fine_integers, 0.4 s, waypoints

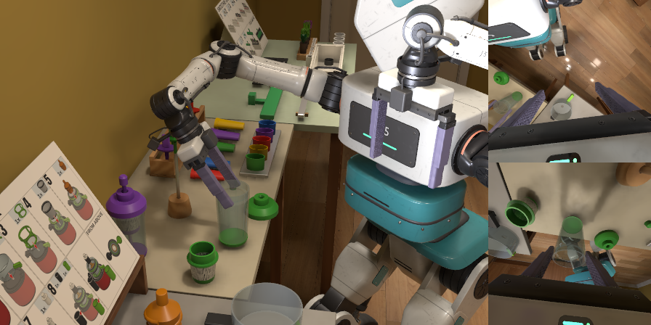R 435 -187 902, -37 39 -85, -72 -69 0, 79. L 314 201 1108, 0 0 -100, 0 100 0, 128. Base. Camera 1133 820 1663, -52 -70 -49, -80 60 -1
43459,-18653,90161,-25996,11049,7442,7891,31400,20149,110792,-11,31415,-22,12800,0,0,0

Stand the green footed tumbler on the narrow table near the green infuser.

43482,-18639,89251,-26007,11073,7480,9791,31397,20150,110792,-9,31415,-21,12800,-18,3,0
